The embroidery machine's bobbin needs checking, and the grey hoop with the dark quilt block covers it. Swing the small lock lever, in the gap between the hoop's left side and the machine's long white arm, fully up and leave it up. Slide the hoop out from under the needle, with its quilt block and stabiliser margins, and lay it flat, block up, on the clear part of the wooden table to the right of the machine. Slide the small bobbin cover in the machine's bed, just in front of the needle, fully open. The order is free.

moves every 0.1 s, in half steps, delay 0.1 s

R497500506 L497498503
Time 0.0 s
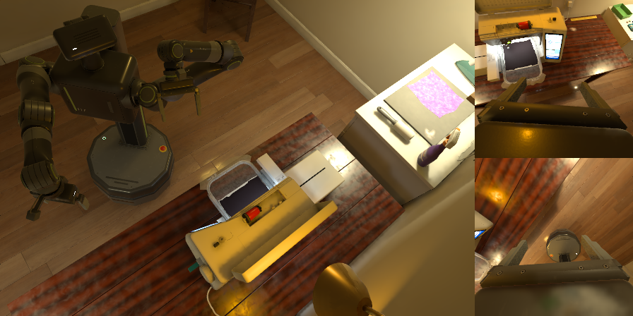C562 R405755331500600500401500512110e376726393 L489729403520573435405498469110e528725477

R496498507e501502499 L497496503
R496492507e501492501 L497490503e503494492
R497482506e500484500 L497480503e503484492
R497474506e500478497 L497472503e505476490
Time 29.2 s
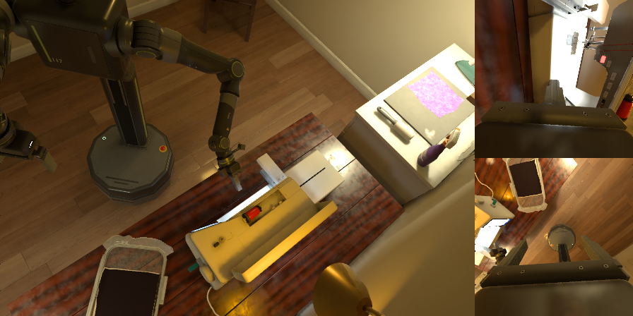C562 R405682331500600500401500512110e376653393 L552802369547565440539424448000e531738470

L598500499496482498500
L586508480499488499500
L560510471499494499500
L533510474
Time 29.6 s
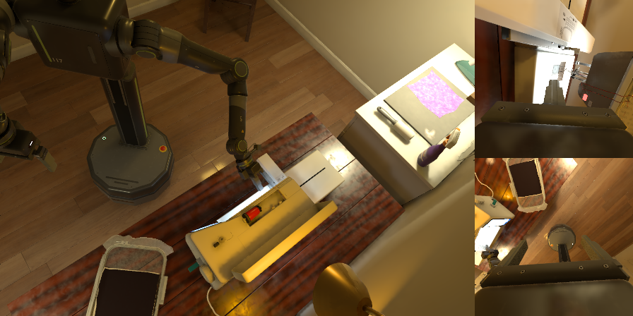C562 R405682331500600500401500512110e376654393 L574803369555562444544422456000e534735465

L510504485
hold
hold
hold
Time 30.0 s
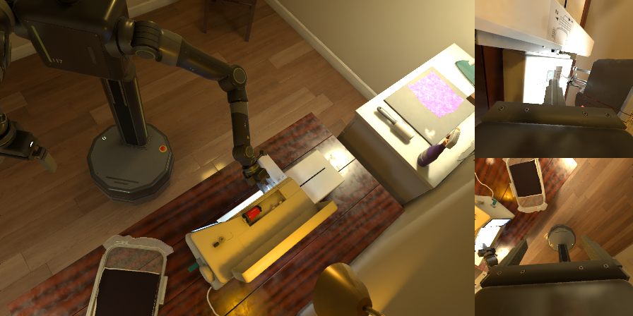C562 R405682330500600500401500512110e376654393 L579804365556562445544421457000e532739461

L507508490
L519518477
L524522470
L524522470
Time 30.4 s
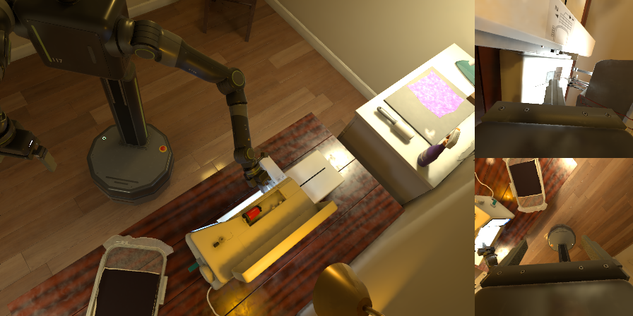C562 R405682331500600500401500512110e376654393 L581807363556562445544421457000e531741457

L518518478499500499500
L509516489
L503512497
L499508501
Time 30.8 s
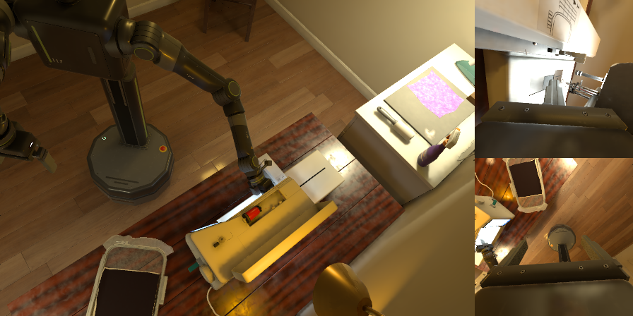C562 R405682330500600500401500512110e376654393 L586812357556561444544421457000e527747449

Re503498503 L493504510
L487502518
L482502522
L484502521
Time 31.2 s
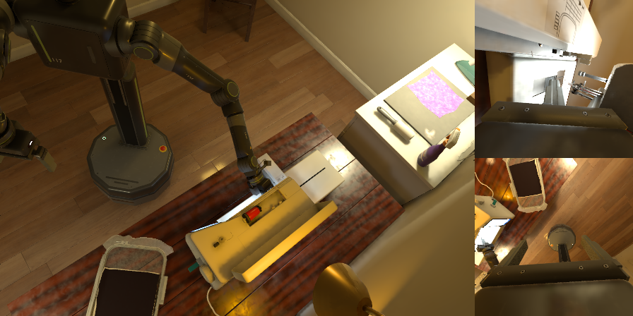C562 R405682331500600500401500512110e376653393 L585813358557561444543421457000e527747450

L484502521
L482502522
L482502522
L485500519
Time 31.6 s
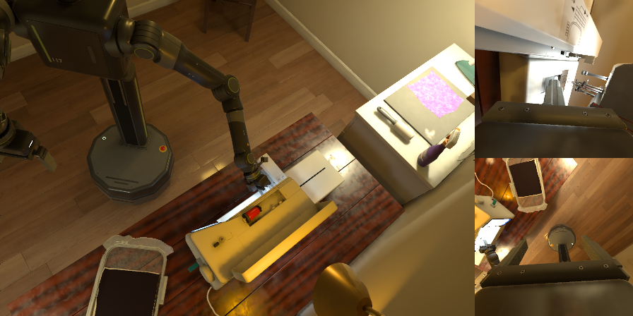C562 R405682331500600500401500512110e376653393 L582813362557561444543420457000e527747455

L488490517
L490480515
L493470510
L494472508
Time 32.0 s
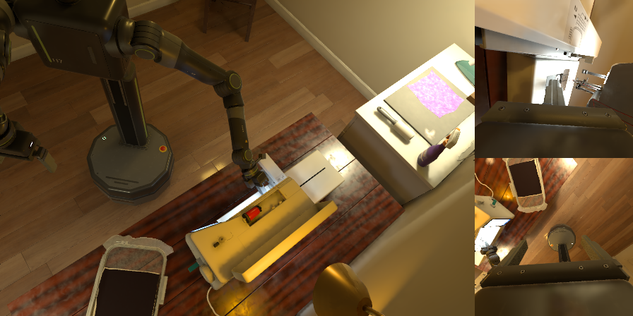C562 R405682330500600500401500512110e376654393 L579811365556561444543421457000e529744459

L496482507
hold
hold
hold
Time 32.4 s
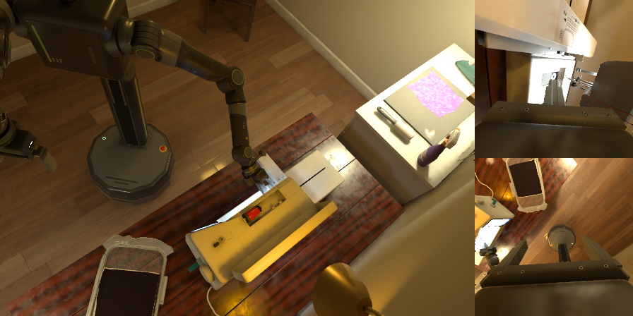C562 R405682331500600500401500512110e376654393 L579807366556561445544421457000e531741461

L485488511500500500540
L470478520500500500540
L455464528500500500540
L444456536500500500540
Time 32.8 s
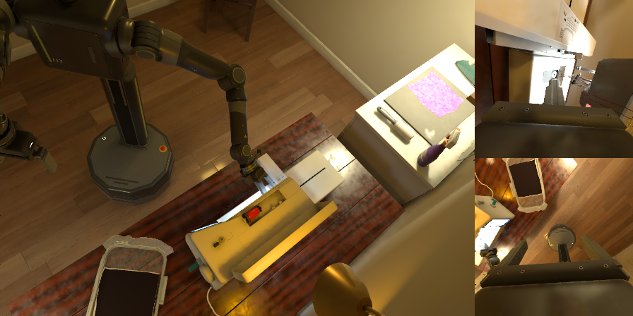C562 R405682330500600500401500512110e376654393 L576805367556561445544421457000e532739463

L436450540500500500540
L434448540500500500540
L437450538500500500540
L442456535
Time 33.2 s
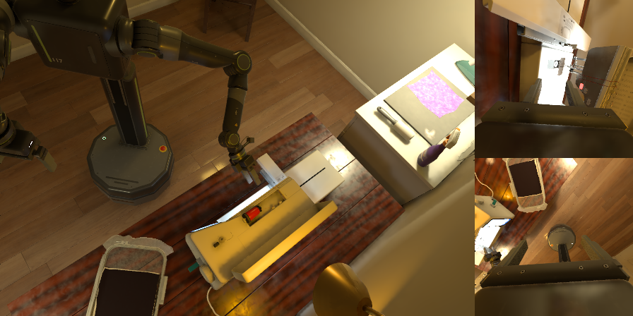C562 R405682331500600500401500512110e376654393 L563795375556561445544421457055e537727471

L455466528
L471476519
L484488509
hold
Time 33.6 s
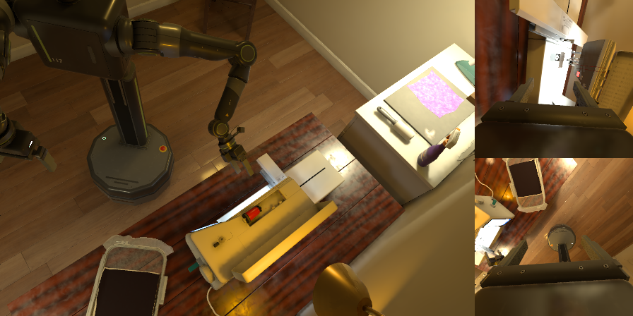C562 R405682331500600500401500512110e376654393 L553788381556562445544421457080e539718473

hold
hold
hold
hold
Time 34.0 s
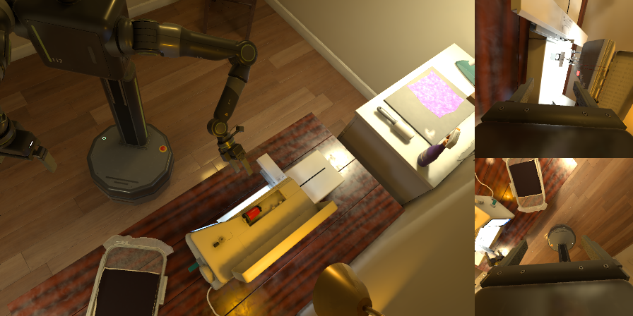C562 R405682331500600500401500512110e376654393 L552788381556562445544421457080e539718473

hold
hold
hold
hold
